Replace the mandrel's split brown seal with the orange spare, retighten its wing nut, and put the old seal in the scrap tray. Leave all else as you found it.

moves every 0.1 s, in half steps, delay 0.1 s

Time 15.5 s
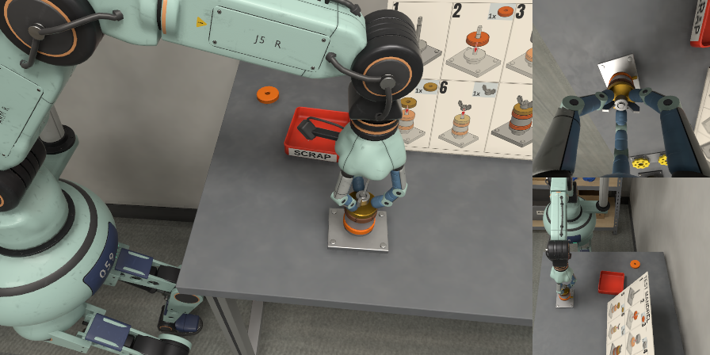C550 R523628348500600500581500559022t500482647i517510647m484510647e439549357

Rt500506496i492496495m508495495
R500500500t500511494i486493492m514492491
R500500500500498500500t500513493i484491491m517490490
R500498500500484500500i485492492
R500496500500470502500
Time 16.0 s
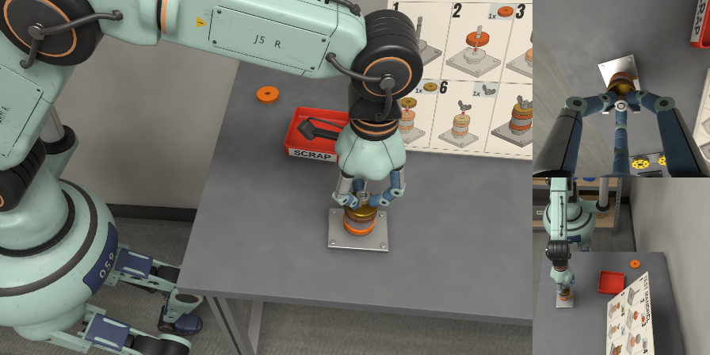C550 R523628348500600500581500559016t500485646i514508645m486508646e439549357

R500496500500458502500
R500498500500452500500t500511495
R500498500500454500500
R500498500500462500500
R500496500500472500500
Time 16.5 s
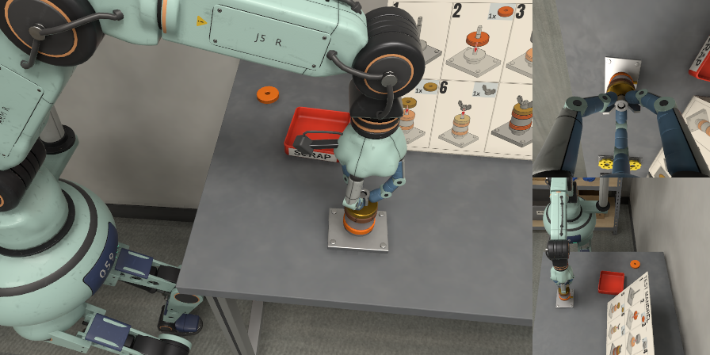C550 R523627348499600500551501586015t500485645i514507645m486508646e440549357

R500490500500482500500
R500478500
R494468498500498500500
R468464495
R438466492
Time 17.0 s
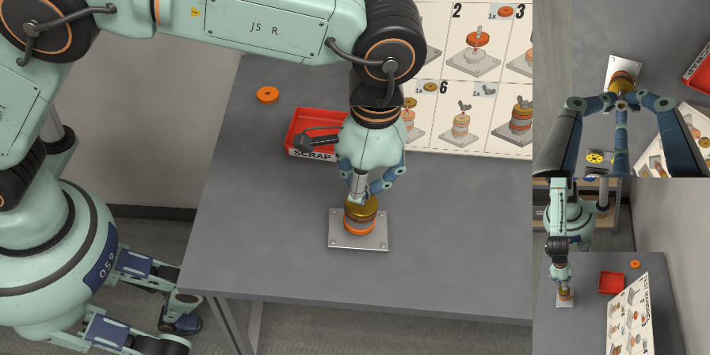C550 R523623347500600500540500591015t500485645i514507645m486508646e439548357

R414476491
R404490489
R402504487
R402518487i485494492m515490491
R418546491
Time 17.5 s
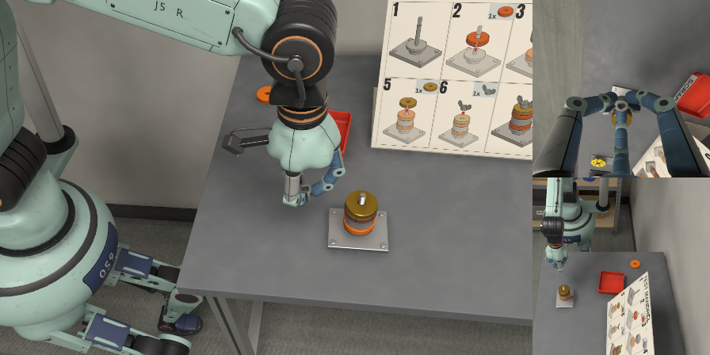C550 R498619345500600500541500591015t500485645i514507645m486508646e419534358

R442572494
R470590497
R488596498
R498586500
R500570500
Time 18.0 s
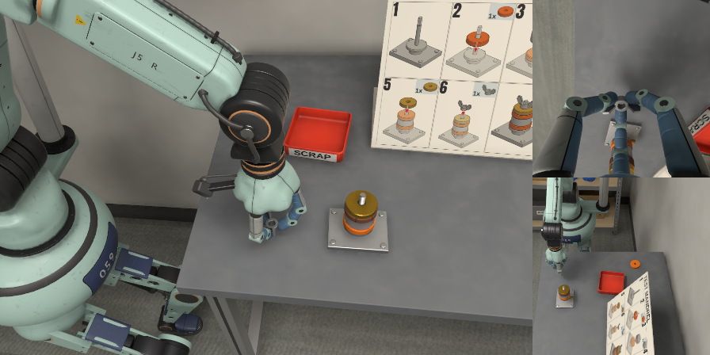C550 R487641343499600500541500591015t500485645i514508645m486508646e415532358

R500550500
R500530500
R498514500
hold
hold
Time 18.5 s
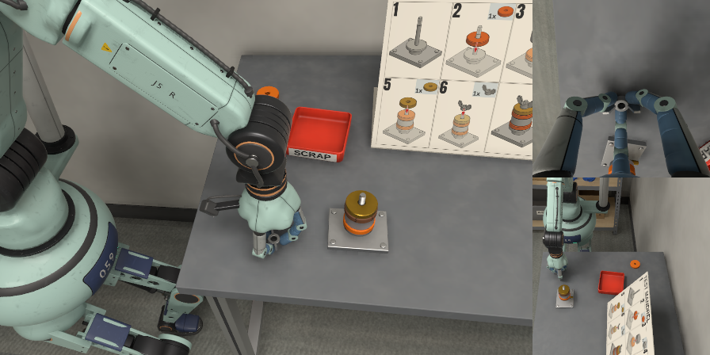C550 R487650343499600500541501591015t500485645i514508645m486508645e421535356

hold
R500500500t500506498i492497497m508495496
Rt500499500i499500500m501500500
R502498500t500498500i502501500m498501500
Rt500496500i503502500m496502500
Rt500489500i509506500m491505500
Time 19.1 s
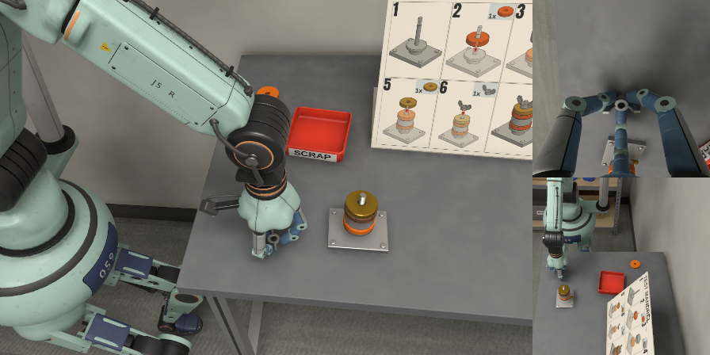C550 R487650343500600500541501591019t500483646i516508646m484509646e421535356

R500496500t500476500i521513500m480512500
R500474500i519511501
R500448500t500486500m487508500
R502420500500502500500t500495500
R510402502500504500500
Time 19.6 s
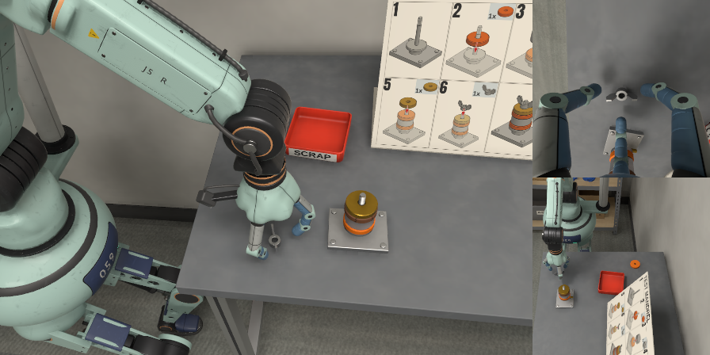C550 R487642343500600500541500591065t500459646i535520647m465520646e418534357

R530404503500510500500
R554416506500516500500
R582442509502520502500
R602470513502522502500
R613492514500524500500
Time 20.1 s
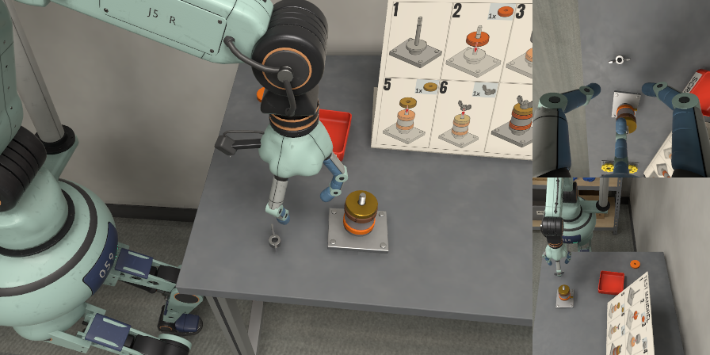C550 R501621345499600500552500585067t500458646i536521647m464521646e418533358

R609510514500524498500
R584542509500518498500
R554570506500512498500
R526568503
R508550502
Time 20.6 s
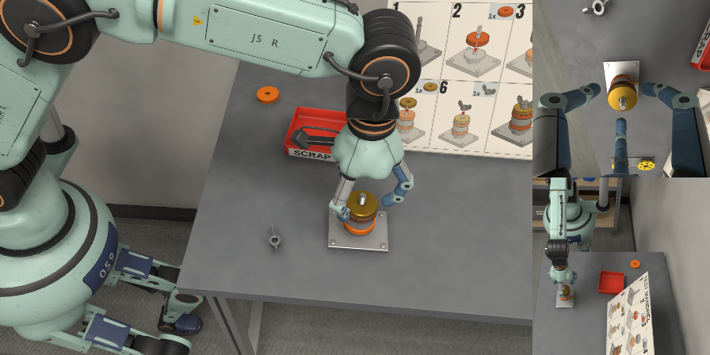C550 R523629347499600500565500576067t500458646i536521647m464521646e439548357

R500526500
R500510500500500500500
hold
R500502500
hold
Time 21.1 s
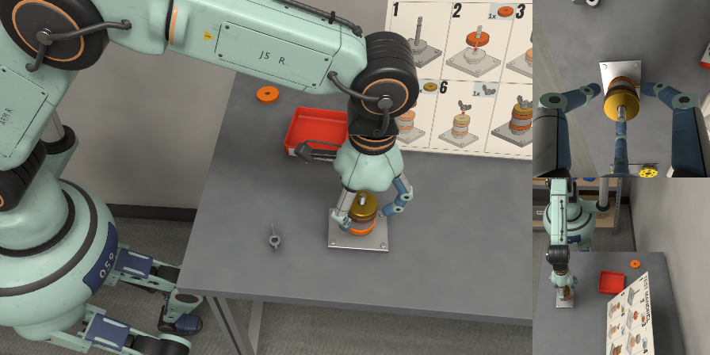C550 R523634347499600500565500576067t500458646i536521647m464521646e441550357

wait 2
Rt500511500i490494500m510494500
hold
Rt500511500i489494500m510495500
Rt500501500i497499499m502499500
Rt500503499i494497498m506497498
